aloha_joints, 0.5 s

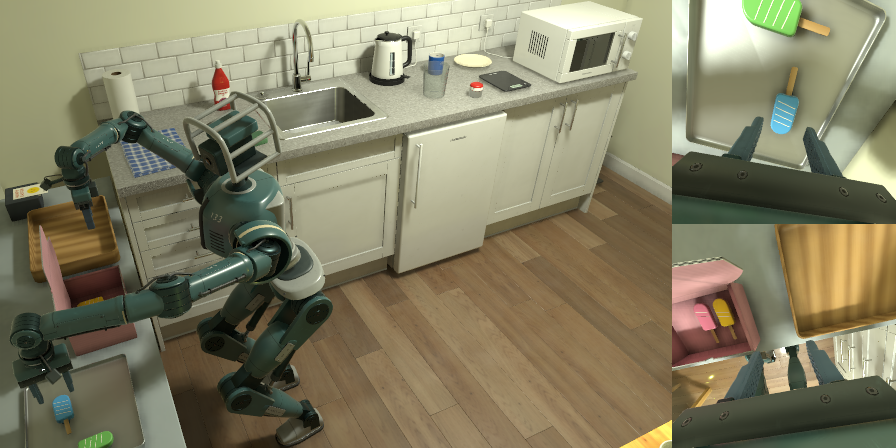R joints 129 34 -106 90 -58 97 -126, 451 -159 1026, 0 0 -100, -2 -100 0, 59. L joints 109 30 -118 41 -65 90 -78, 618 345 900, 1 -2 -100, 100 9 1, 56. Torso joints 244. Base. Camera 390 1397 2000, -35 -73 -59, -90 44 0
[1.896, 0.522, -2.067, 0.719, -1.127, 1.564, -1.358, 0.51, 2.260, 0.590, -1.853, 1.565, -1.011, 1.700, -2.197, 0.54, 0.244, 0.000, 0.000, 0.000]

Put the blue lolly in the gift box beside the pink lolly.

[1.841, 0.546, -2.069, 0.775, -1.143, 1.485, -1.304, 0.48, 2.259, 0.590, -1.853, 1.564, -1.011, 1.700, -2.197, 0.54, 0.244, 0.000, 0.000, 0.000]
